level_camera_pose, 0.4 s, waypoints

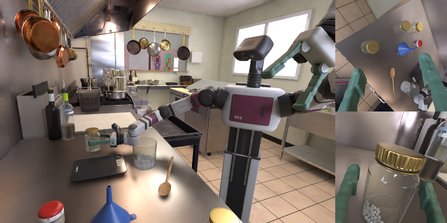R -380 394 907, -99 0 -12, -12 -1 99, 100. L 247 35 374, -58 79 -18, -80 -60 -5, 90. Camera 456, 1 24 97, 100 -4 0
R405598477401500488488499599100 L562509343442579482420440495090

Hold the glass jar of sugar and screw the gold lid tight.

R415597478401500488488499599100 L562509343442580483420440494090
